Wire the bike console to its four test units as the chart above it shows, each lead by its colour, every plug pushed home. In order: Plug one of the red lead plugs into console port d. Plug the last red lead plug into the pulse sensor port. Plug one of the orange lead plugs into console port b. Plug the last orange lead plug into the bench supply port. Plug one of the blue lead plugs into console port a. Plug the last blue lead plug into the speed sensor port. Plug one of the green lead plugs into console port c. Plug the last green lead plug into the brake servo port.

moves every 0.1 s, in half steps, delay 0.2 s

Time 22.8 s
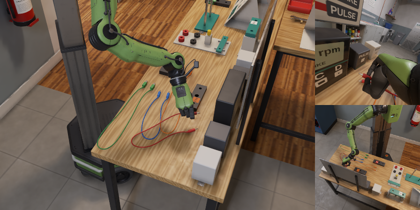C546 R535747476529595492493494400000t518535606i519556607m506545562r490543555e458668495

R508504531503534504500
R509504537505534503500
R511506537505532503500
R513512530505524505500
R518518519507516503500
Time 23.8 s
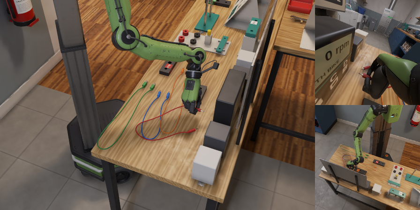C546 R540752486521597489456499410000t518535606i519556607m506545562r490543555e472680511

Rt501507498i502492495
R500500500
hold
hold
hold
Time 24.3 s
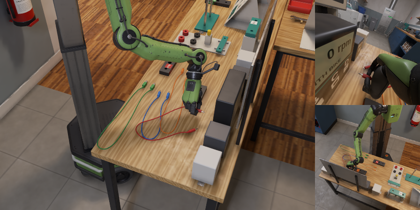C546 R540753486521597489456500410000t518535606i520556607m506545562r490543555e472680511

R519500493500500498500
R536502484502500498500
R542502482
R532502486502500500500
R521498490
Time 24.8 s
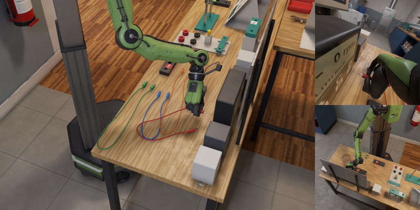C546 R546753483522597490456501410000t518535606i520556607m506545562r490543555e477680513

R511498494
R506498497500498498500
R504500499
R506500497
R508500497
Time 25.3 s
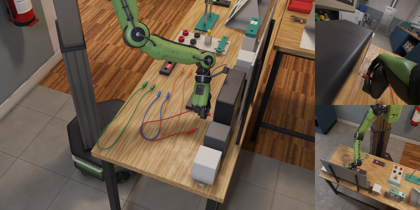C546 R549753481523597491457502410000t518535606i520556607m506545562r490543555e480679513

R509498496
R508498499500502500500
hold
R504500499
hold
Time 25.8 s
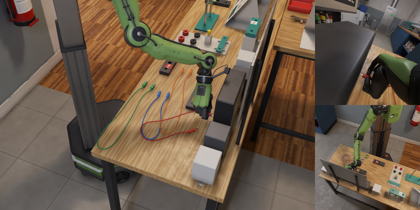C546 R550753481522597491456502410000t517535606i520556607m506545562r490543555e482679514

hold
Rt502509496i501490494r500500501
R504500501t503515492i502485490m500500501
R508500501t504517490i503484488
R510500498t504518490i504482488
